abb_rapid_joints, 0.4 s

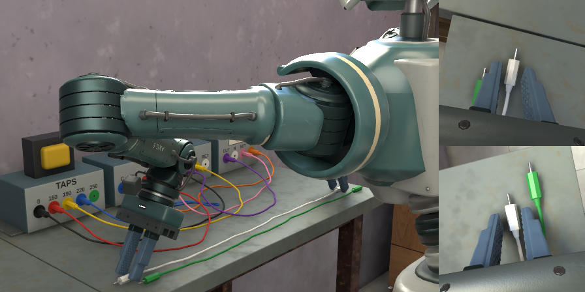R joints 103 45 -126 129 -104 93 -6, 327 -276 799, 1 -50 -87, -100 -1 -1, 23. L joints 105 65 -129 131 -114 95 -20, 321 363 799, -1 50 -87, 100 2 0, 23. Torso joints 302. Base. Camera -443 943 1253, 67 -70 -24, -72 -69 0
T_ROB_R: MoveAbsJ [102.9,44.9,-126.4,129.4,-104.2,92.9,-5.6], vmax, fine, tool0;
T_ROB_R: g_MoveTo 22.5;
T_ROB_L: MoveAbsJ [104.9,64.5,-129.2,130.8,-113.6,94.5,-20.3], vmax, fine, tool0;
T_ROB_L: g_MoveTo 23.2;
Set_torso [302.4];
Set_base [0.0,0.0,0.0];

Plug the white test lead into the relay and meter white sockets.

T_ROB_R: MoveAbsJ [102.5,45.0,-126.7,129.2,-104.9,92.6,-5.8], vmax, fine, tool0;
T_ROB_L: MoveAbsJ [104.5,64.7,-129.4,130.5,-114.2,94.1,-20.5], vmax, fine, tool0;
